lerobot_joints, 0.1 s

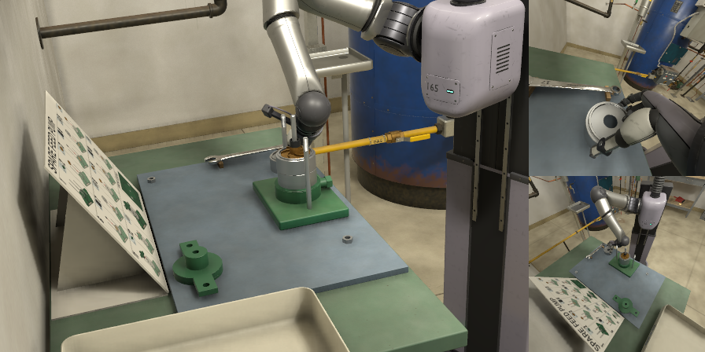R joints 127 36 25 129 98 86 48, 319 -268 40, 25 -40 -88, -84 -54 0, 52, tips 12 -5 105, 12 81 104, 6 37 61, -8 34 54. Torso joints 779. Base. Camera 1228 890 658, -53 -74 -41, -79 61 -8
{"j1.pos": 126.8, "j2.pos": 36.1, "j3.pos": 24.7, "j4.pos": 128.9, "j5.pos": 98.4, "j6.pos": 85.8, "j7.pos": 48.1, "grip.pos": 64, "thumb_x.pos": 12.4, "thumb_y.pos": -5.5, "thumb_z.pos": 104.7, "index_x.pos": 12.2, "index_y.pos": 80.8, "index_z.pos": 104.0, "middle_x.pos": 5.5, "middle_y.pos": 36.6, "middle_z.pos": 60.9, "ring_x.pos": -8.3, "ring_y.pos": 33.8, "ring_z.pos": 54.3, "t1.pos": 778.7, "forward.pos": 0.0, "left.pos": 0.0, "turn_left.pos": 0.0}

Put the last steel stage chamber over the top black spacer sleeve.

{"j1.pos": 129.3, "j2.pos": 36.8, "j3.pos": 24.7, "j4.pos": 130.0, "j5.pos": 99.3, "j6.pos": 86.9, "j7.pos": 47.0, "grip.pos": 45, "thumb_x.pos": 12.4, "thumb_y.pos": 18.5, "thumb_z.pos": 107.7, "index_x.pos": 14.1, "index_y.pos": 55.7, "index_z.pos": 104.6, "middle_x.pos": 5.5, "middle_y.pos": 36.6, "middle_z.pos": 57.9, "ring_x.pos": -8.3, "ring_y.pos": 33.8, "ring_z.pos": 52.3, "t1.pos": 778.7, "forward.pos": -0.2, "left.pos": -0.1, "turn_left.pos": 0.0}
